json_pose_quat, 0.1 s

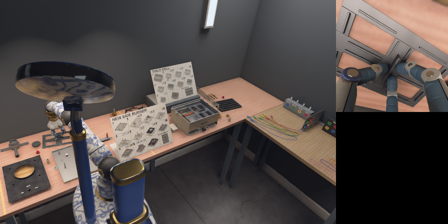R 659 128 22, -1 0 -100, 20 98 -1, 17, tips 0 -16 146, 14 9 146, -14 8 147. Base. Camera -815 316 1202, 66 -49 -57, -55 -83 8
{"arm": {"position": [0.659, 0.128, 0.022], "rotation": [0.002, -0.102, -0.995, 0.003], "gripper": 0.017, "thumb": [0.000, -0.016, 0.146], "index": [0.014, 0.009, 0.146], "middle": [-0.014, 0.008, 0.147]}, "base": [0.000, 0.000, 0.000]}

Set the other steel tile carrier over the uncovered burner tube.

{"arm": {"position": [0.659, 0.129, 0.022], "gripper": 0.014, "thumb": [0.000, -0.013, 0.147], "middle": [-0.012, 0.006, 0.147]}}
